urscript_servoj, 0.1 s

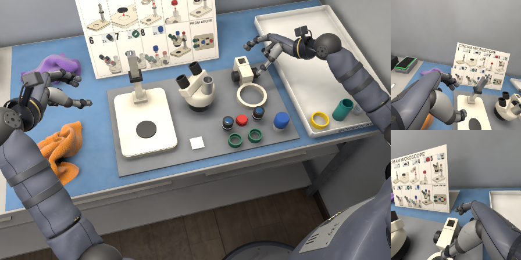R joints 13 40 2 99 57 -55 45, 601 -331 888, 31 67 -67, 91 -42 0, 94, tips 15 -8 124, 24 101 125, 7 101 126, -10 41 66, -22 39 59. L joints 57 24 -12 70 69 -81 22, 687 184 1047, -9 -74 -67, -99 13 0, 56, tips 15 -12 124, 24 -82 125, 7 -82 125, -10 -40 66, -21 -39 59. Torso joints 652. Base. Camera 158 287 1671, 39 -34 -86, -63 -78 2
servoj([0.2273, 0.7035, 0.0269, 1.7244, 0.9963, -0.9576, 0.7797]) # right
rq_move(6) # right
set_thumb([0.015, -0.008, 0.124]) # right
set_index([0.024, 0.101, 0.125]) # right
set_middle([0.007, 0.101, 0.126]) # right
set_ring([-0.010, 0.041, 0.066]) # right
set_little([-0.022, 0.039, 0.059]) # right
servoj([1.0035, 0.4177, -0.2127, 1.2190, 1.1984, -1.4085, 0.3902]) # left
rq_move(107) # left
set_thumb([0.015, -0.012, 0.124]) # left
set_index([0.024, -0.082, 0.125]) # left
set_middle([0.007, -0.082, 0.125]) # left
set_ring([-0.010, -0.040, 0.066]) # left
set_little([-0.021, -0.039, 0.059]) # left
set_torso([0.652])
set_base([0.000, 0.000, 0.0000])

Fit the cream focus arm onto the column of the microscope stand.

servoj([0.2249, 0.6776, 0.0059, 1.7031, 0.9741, -0.9295, 0.7679]) # right
set_ring([-0.010, 0.040, 0.066]) # right
set_little([-0.021, 0.039, 0.059]) # right
rq_move(106) # left
set_thumb([0.015, -0.011, 0.124]) # left
set_index([0.024, -0.082, 0.126]) # left
set_ring([-0.010, -0.041, 0.066]) # left
set_little([-0.021, -0.039, 0.060]) # left
set_base([0.000, 0.000, 0.0004])
